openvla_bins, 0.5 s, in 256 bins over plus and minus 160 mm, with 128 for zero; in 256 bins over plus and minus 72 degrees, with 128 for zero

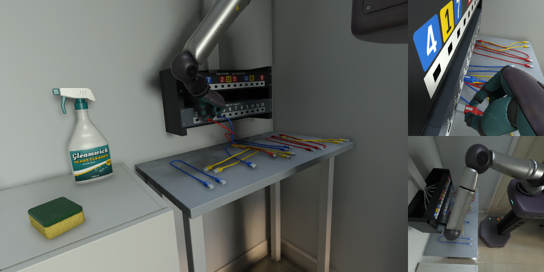R 17 -66 784, -12 75 65, 90 -19 39, 2, tips 16 35 124, 16 58 126, 6 45 63, -10 43 56, -22 42 51. Base. Camera 1031, -8 -98 -20

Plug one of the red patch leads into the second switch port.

126 127 131 128 128 128 0 128 128 128 128 128 128 128 128 128 128 128 128 128 128 128 128 128 128
